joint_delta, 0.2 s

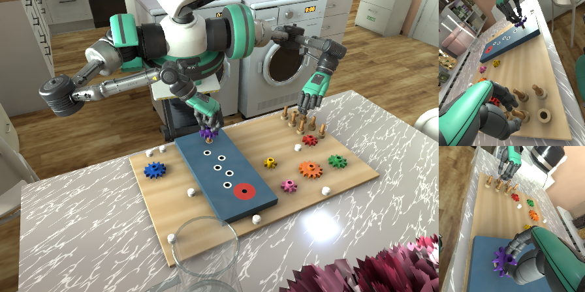R joints 91 45 -71 128 79 -67 12, 410 7 866, 0 -1 -100, 34 94 -1, 14, tips 15 32 124, 23 61 125, 6 61 125, -10 43 56, -22 42 51. L joints -39 60 64 124 106 -78 -47, 363 384 838, 0 0 -100, -58 81 0, 19, tips 15 -29 124, 24 -64 125, 6 -64 125, -10 -40 66, -21 -39 60. Torso joints 137. Base. Camera 1172 -166 1447, -74 20 -65, 27 96 0

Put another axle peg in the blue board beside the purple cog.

R489502493501487509497486t500511497i499495499m500494498r500500500l501499501 L499498494500496505497492t500496500i500505500m500505500r500500499l500500500 B500500500
